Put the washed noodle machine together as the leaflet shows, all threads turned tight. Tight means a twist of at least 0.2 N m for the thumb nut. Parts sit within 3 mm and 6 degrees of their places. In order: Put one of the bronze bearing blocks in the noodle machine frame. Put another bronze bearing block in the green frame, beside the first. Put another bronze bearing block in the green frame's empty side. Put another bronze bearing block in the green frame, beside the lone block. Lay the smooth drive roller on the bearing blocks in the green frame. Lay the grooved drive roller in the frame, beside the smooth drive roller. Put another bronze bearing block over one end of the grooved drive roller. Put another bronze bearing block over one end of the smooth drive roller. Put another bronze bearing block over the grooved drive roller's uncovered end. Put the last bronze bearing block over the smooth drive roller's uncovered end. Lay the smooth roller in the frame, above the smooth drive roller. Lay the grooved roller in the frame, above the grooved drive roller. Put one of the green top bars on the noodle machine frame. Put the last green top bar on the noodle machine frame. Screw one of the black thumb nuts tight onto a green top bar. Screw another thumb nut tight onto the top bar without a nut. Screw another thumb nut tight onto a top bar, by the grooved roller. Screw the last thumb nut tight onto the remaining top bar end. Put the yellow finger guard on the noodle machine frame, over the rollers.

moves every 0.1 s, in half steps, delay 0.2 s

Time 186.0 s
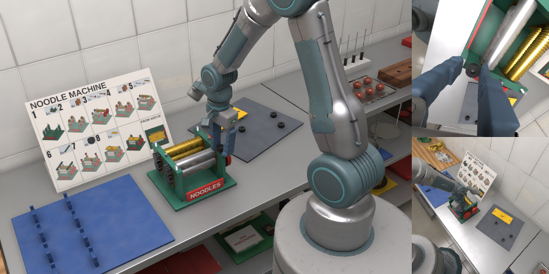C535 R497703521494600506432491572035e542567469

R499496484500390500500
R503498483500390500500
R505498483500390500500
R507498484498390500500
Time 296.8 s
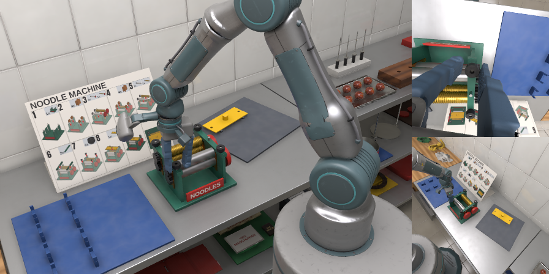C535 R464702498492600497409492458034e527571463

R517498493500390500500
R517498495500388500500
R518496498500388500500
R517498503500390500500
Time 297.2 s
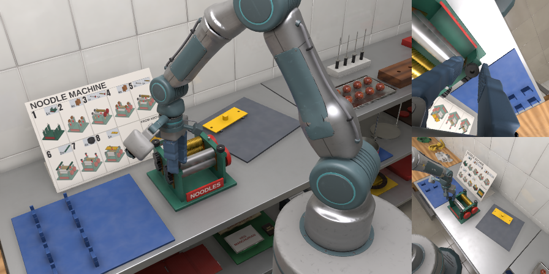C535 R466703496497600492469491405034e526571464

R517498505502390500500
R516498507502390500500
R514496509500390500500
R511498512500390500500
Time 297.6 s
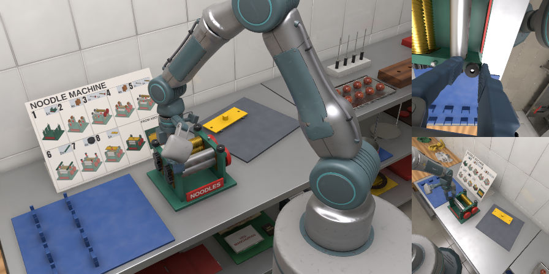C535 R469703496504600492550492414034e526572464

R509498515502390500500
R507498515502390500500
R503498514502390500500
R499498515502396500500
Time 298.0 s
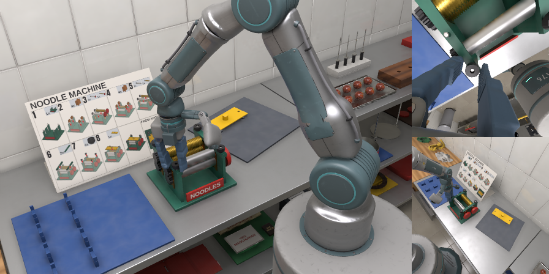C535 R471703498508600498597492479034e525572464

R496496509502424500500
R495496503500454500466
R498498498500478500500
hold
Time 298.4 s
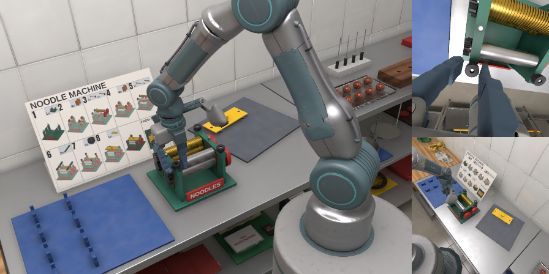C535 R471703501507600504587492549034e525572463

R502498500
hold
hold
R504498499500510502500
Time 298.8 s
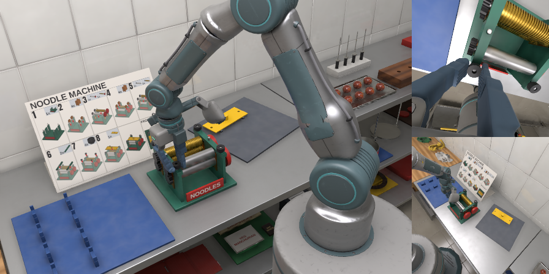C535 R470703501507600504581492558023e525572463

R505498495500548500500
R508498490500590500500
R506498489500610500500
R504498487498614500500
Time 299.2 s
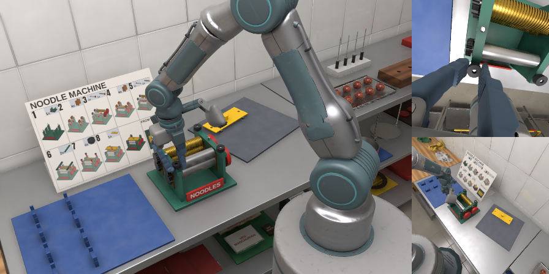C535 R470703501507600504589492545023e525572463

R502498487498612500500
R500498488498612500500
R498498488498614500500
R494498489498614500500
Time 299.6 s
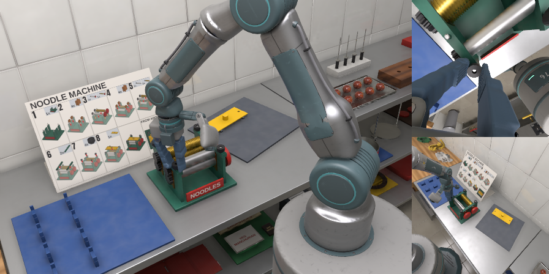C535 R470703498507600496589492454023e525572464

R492498491498612500500
R493498493498612500500
R491498496498614500500
R489496498498614500500
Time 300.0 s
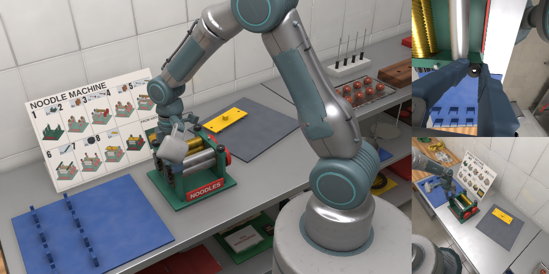C535 R468703496502600492524492403023e525572464

R490498502498612502500
R493498504498612502500
R493498505498614502500
R493498507498614502500
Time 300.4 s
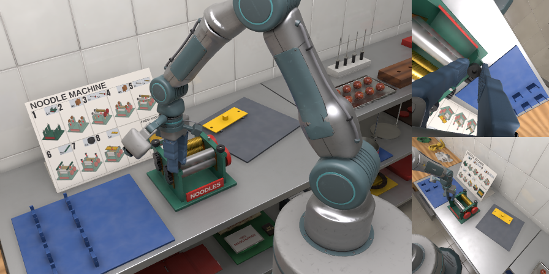C535 R465703497495600493444492418023e526572464

R496496509498612502500
R498496511498612502500
R502496510498614502500
R504496509500614502500
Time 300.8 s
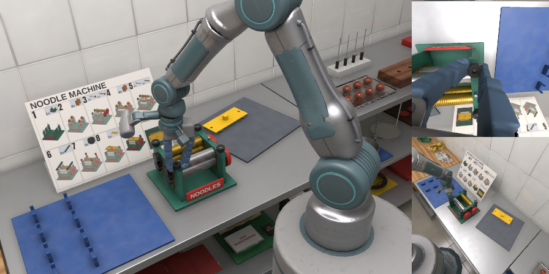C535 R464703499492600499401492488023e527571464

R506496509500614502500
R508496509500612500500
R509496506500612500500
R511496506500614500500
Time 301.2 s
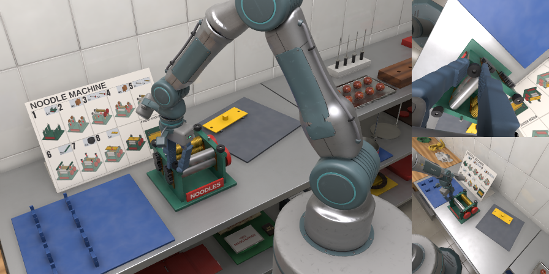C535 R465703502493600505426492567023e527571463

R513496504500614500500
R513496502500606500500
R508496500500566500500
hold
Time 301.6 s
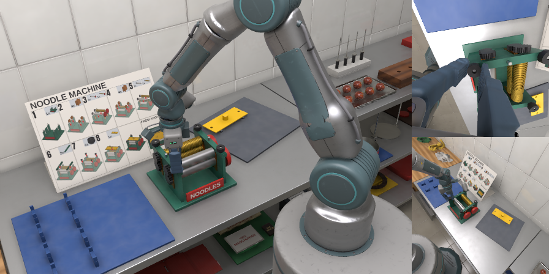C535 R468703503499600508501492600023e526571463

hold
hold
R502496502500500500511
hold
hold
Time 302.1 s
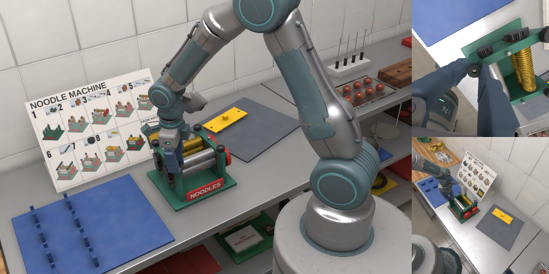C535 R468703503501600508520492598023e526571463

hold
R498498500502474500500
R492498502502430500500
R490498500500400500500
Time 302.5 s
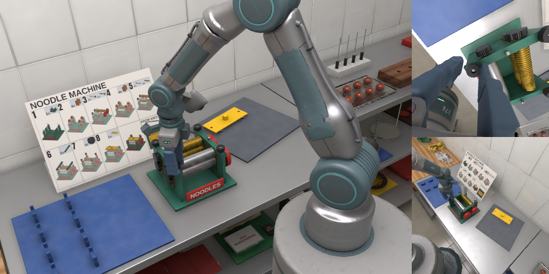C535 R468703503501600508518492598035e526571463

R489498498500390502500
R489498494500390502500
R490496490500390500500
R491496487500390500500
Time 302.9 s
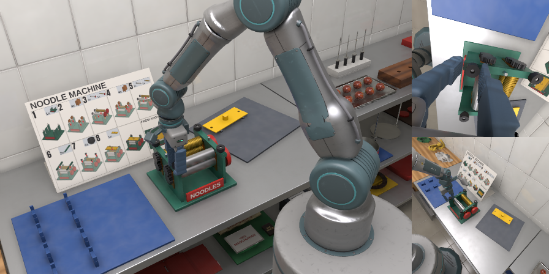C535 R465703503495600507448491585035e527571463

R495498485500390502500
R499498484500390502500
R501498484500388502500
R503498485498388500500
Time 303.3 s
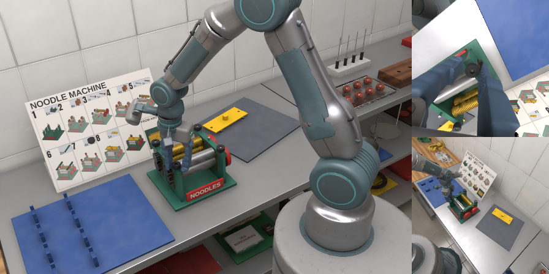C535 R463703500491600502402491519035e527571463

R507498486498390500500
R511498486500390500500
R516496487500390500500
R516496491500390500500
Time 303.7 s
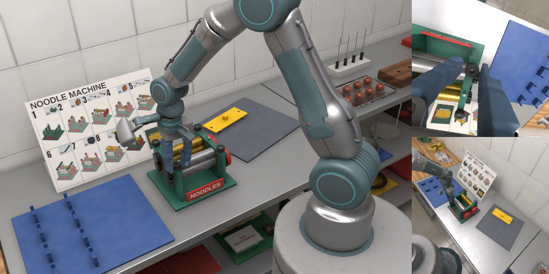C535 R464703497493600495420491441035e527571464

R517498495500390500500
R518498496500390500500
R518498498500390500500
R517498503500388500500
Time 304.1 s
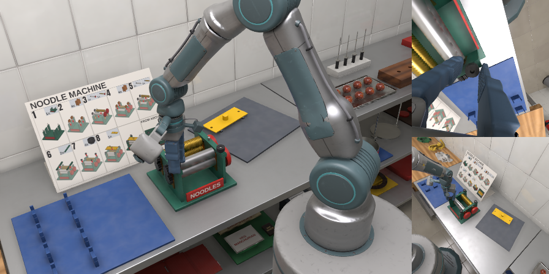C535 R467703495498600492480492402035e526572464

R516498507500388500500
R514498509500390500500
R513498512502392500500
R511498512502390500500
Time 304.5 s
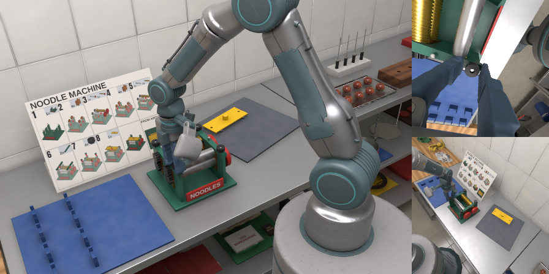C535 R470703496504600493559492420035e526572464

R507496515502390500500
R503496516502390500500
R499498515502390500500
R498498511502408500500
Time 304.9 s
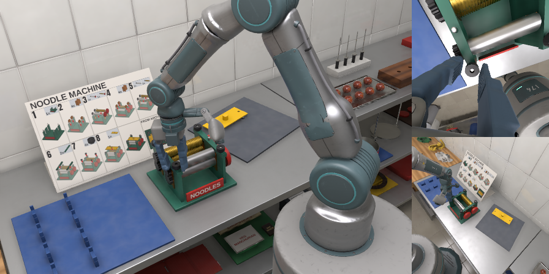C535 R472703499508600499600492499035e525572464

R497498505502438500500
R496498501500468500466
R498498500500488500500
hold
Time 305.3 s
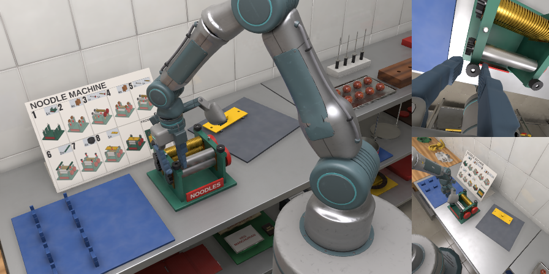C535 R471703501507600504583492555035e525572463

hold
hold
hold
R505496497500526500500
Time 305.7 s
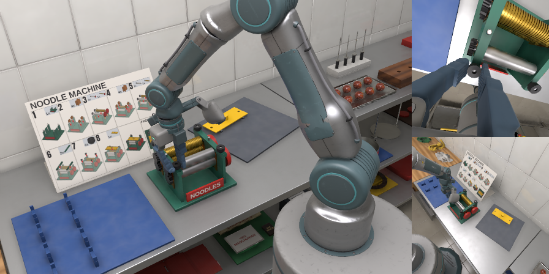C535 R470703501507600505581492557024e525572463

R509496492500570500500
R508496488500602500500
R506496487498612500500
R503496485498614500500
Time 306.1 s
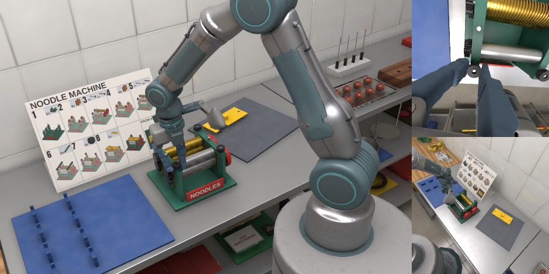C535 R470703500508600502596492527024e525572463

R499496486498614500500
R497496486498612500500
R495496487498612500500
R492496489498612500500
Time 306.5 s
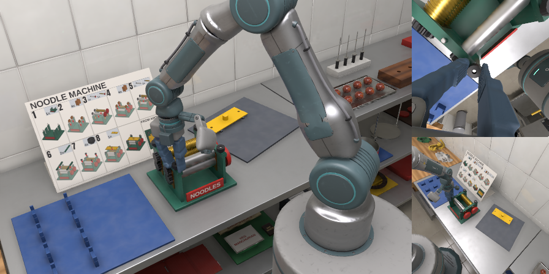C535 R470703498507600495583492445023e525572464

R490496492498612500500
R491496494498614500500
R489496498498614500500
R490496500498612500500
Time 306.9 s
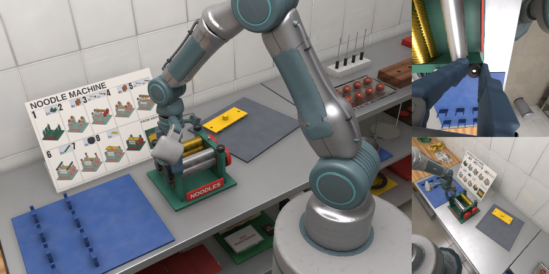C535 R468703496501600492514492401023e525572465

R490496502498612502500
R491496506498614502500
R491496508498614502500
R494496509498612502500
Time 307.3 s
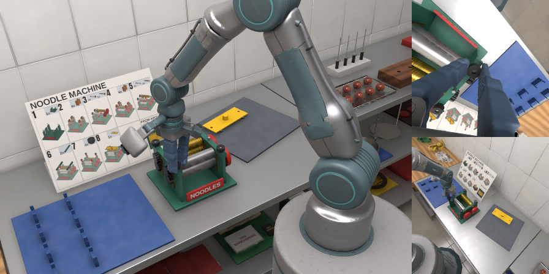C535 R465703497494600494435492424023e526571464

R496496511498612502500
R500496510498612502500
R502496512500614502500
R504496511500614502500
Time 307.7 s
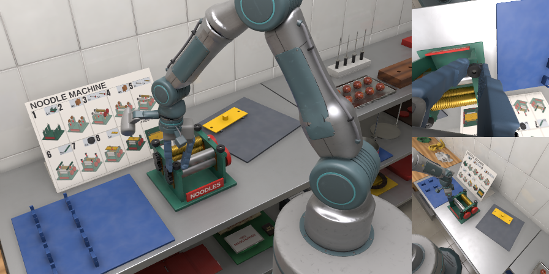C535 R464703499492600500400492499023e527571464

R508496511500612502500
R510496508500612500500
R512496508500614500500
R513496506500614500500
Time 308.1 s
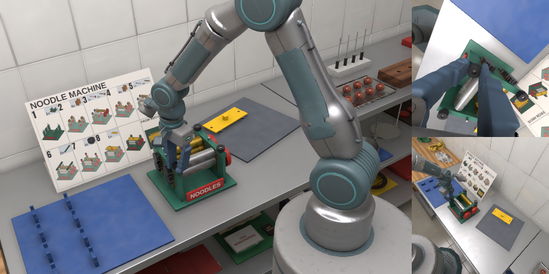C535 R465703502494600506433492574023e527571463

R515496503500612500500
R513496502500588500500
R508496500500542500500
R504496501500510500500
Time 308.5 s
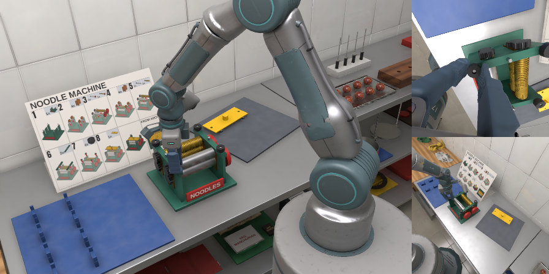C535 R468703503500600508510492599023e526571463

hold
hold
R502496502500500500511
hold
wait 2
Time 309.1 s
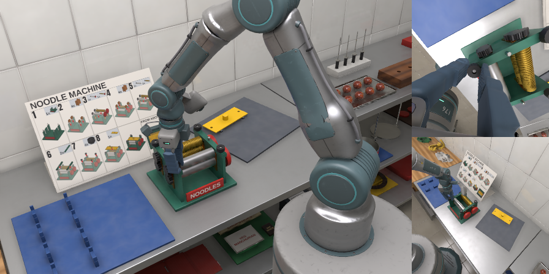C535 R468703503501600508520492598023e526571463

hold
R504498497
R500498498500474500500
R493498504500430500500
R488498502502400500500
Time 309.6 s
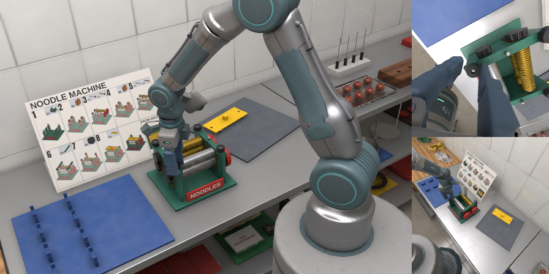C535 R468703503501600508520492598035e526571463

R487498498502392502500
R488496492500390502500
R492496489500388502500
R493498487500388502500
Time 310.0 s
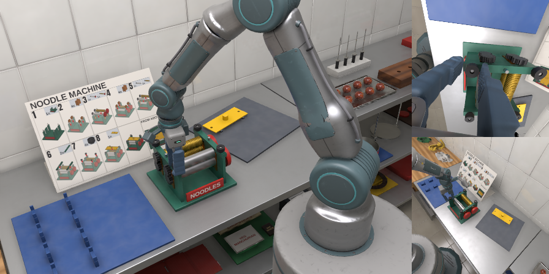C535 R465703503496600508457491590035e526571463

R495498485500390500500
R497498484500390500500
R501498484500390502500
R505498485500390502500
